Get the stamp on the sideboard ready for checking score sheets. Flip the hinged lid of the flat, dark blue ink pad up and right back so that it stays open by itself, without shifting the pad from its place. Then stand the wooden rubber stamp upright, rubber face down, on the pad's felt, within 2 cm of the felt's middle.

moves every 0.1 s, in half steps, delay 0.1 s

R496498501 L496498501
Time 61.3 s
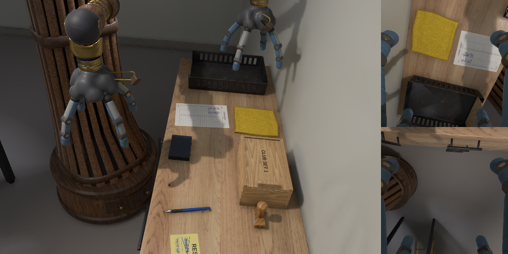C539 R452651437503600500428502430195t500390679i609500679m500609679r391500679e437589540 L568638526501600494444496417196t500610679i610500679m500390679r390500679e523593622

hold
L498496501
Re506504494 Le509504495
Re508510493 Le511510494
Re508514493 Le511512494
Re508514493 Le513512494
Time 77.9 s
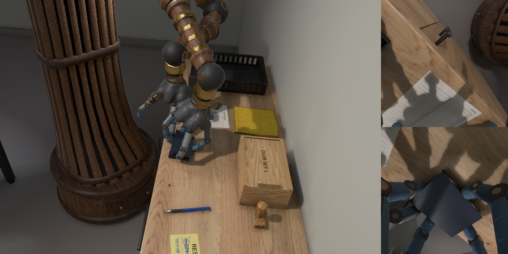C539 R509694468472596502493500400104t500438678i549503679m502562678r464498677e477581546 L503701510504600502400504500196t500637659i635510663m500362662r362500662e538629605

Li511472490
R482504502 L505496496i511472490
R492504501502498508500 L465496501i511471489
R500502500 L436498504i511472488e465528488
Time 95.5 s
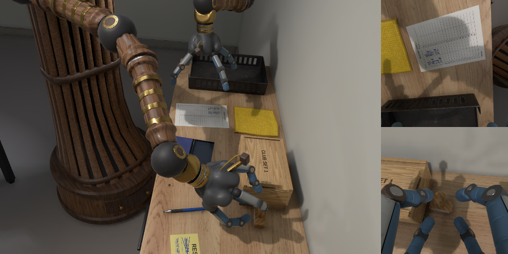C539 R557678393578562509462559429060t500460679i540500679m500539679r460500679e459601477 L530667534508599489414501449196t500637659i638500662m500362662r362500662e569621632

R512510505499498498500t500505500i495500500m500494500r505500500
R527522506499498496500t500506500r506500500
R529528505t500506500i495500500m500494500
R528522504499498498500t500506500i495500500m500494500r506500500
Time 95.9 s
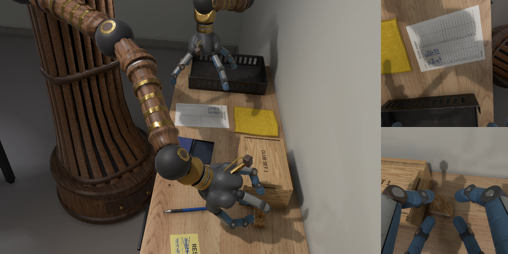C539 R562682394579561509463559428050t500465679i536500679m500535679r464500679e455607473 L530667534508599489414501449196t500637659i638500662m500362662r362500662e569621632

R523514505t500506500i495500500m500494500r506500500
R511510509t500506500i495500500m500494500r506500500e431558448
R504504513t500506500i495500500m500493500r506500500e463532476
R497502516t500501500i495500500m500493500r501500500e498512501
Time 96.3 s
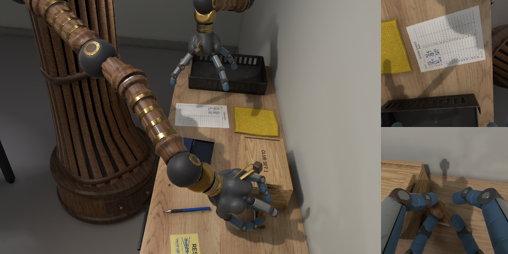C539 R567685394579561510464559428039t500471679i532500679m500529680r470500679e445616464 L530667534508599489414501449196t500637659i638500662m500362662r362500662e569621632

R496500514i495500500m500493499r500500499e507502508
R495500512499500498500t500500499i494500500m500493499e501506502
Ri494500499m500493499e503502503
R490496507i494500500
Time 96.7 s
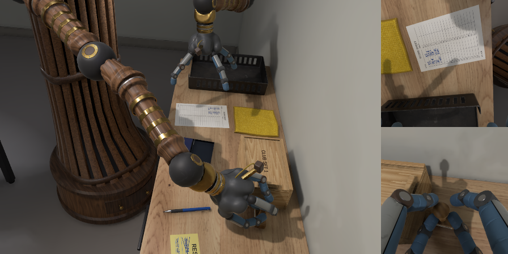C539 R568687395579560510464559428029t500472679i525500679m500521679r471500679e446617466 L530667534508599489414501449196t500637659i638500662m500362662r362500662e569621632

Ri495500500m500495500
R493494511i495500500m500495500
Ri494500500m501500500
Ri494500500m500501499
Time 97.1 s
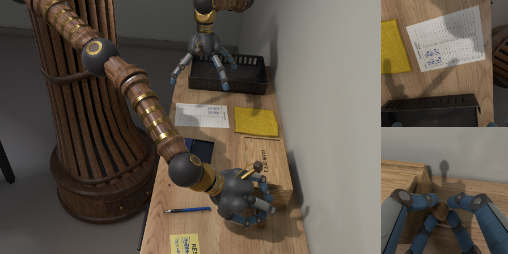C539 R568686396579560510464559428025t500471679i519500679m500516680r471500679e449615468 L530667534508599489414501449196t500637659i638500662m500362662r362500662e569621632

Ri494500500
Rt500504498i496500497m500494497r504500498
Rt500508497i491500494m500488495r510500496
Rt500511495i486500490m500483492r516500493
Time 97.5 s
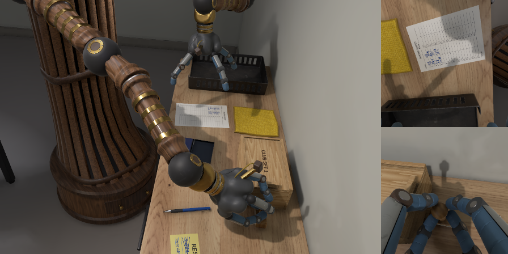C539 R568686396579560510464559428023t500473679i516500679m500515678r471500679e449615468 L530667534508599489414501449196t500637659i638500662m500362662r362500662e569621632

R494494506t500508496i488499493m499487494r513500494
R493490504i490499494m498489495
R490484501m498490495
R487472500i491500495
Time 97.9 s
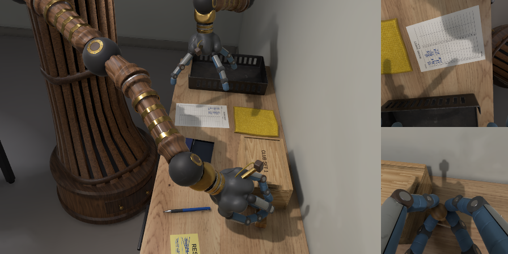C539 R568686395579560510464559428019t500474678i514500678m501512678r471500678e450614468 L530667534508599489414501449196t500637659i638500662m500362662r362500662e569621632

R479462500m497490494
R467456502m497489494r514500494
R455456504500502500500t500508496i490500494r515500493
R444462509t500510495i489500493m497487492r517500492
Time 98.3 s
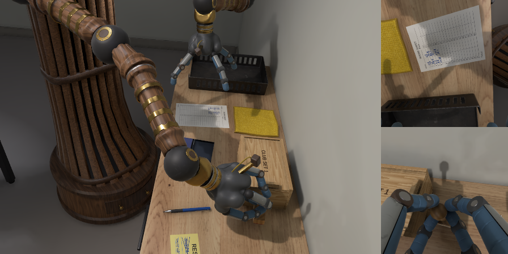C539 R564679395580560510465559428019t500474678i514500678m501512678r471500678e456605474 L530667534508599489414501449196t500637659i638500662m500362662r362500662e569621632

R436468516t500511495i487499493m496485491r518500491
R433470521501500502500r519500491e523448533 Le499504498
R429474535e523444541
R423478550i488500493e526452548
